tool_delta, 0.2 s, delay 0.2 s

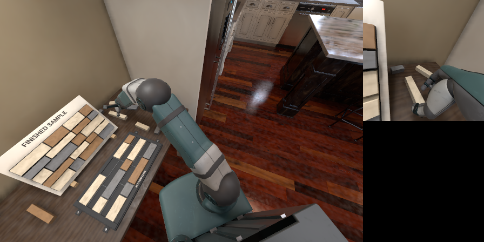R -410 662 572, -38 92 -12, -31 -1 95, 22, tips 15 21 124, 16 73 125, 6 43 74. Base. Camera 1573, 0 80 60, 100 0 0

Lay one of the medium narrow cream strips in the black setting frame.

R499502501501500500501t500499500i500500500m500500499 B596499493
